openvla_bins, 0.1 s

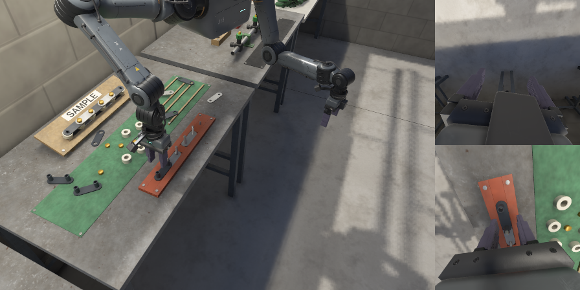R -205 53 1070, -4 71 70, -89 -34 30, 40. L 506 -122 1408, -2 71 71, -65 53 -54, 94. Base. Camera 1726, 2 -71 -71

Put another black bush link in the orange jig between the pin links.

113 129 126 128 137 136 108 128 128 128 128 128 128 255 128 128 128
